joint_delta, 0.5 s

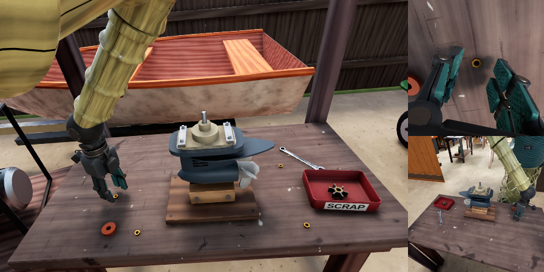R joints 103 5 42 99 -80 -42 9, 654 80 40, 0 0 -100, 96 -26 0, 44. Torso joints 702. Base. Camera 236 -330 553, 80 20 -56, 20 -98 -7

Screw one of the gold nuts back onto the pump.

R500501499499500501500500 B500500500
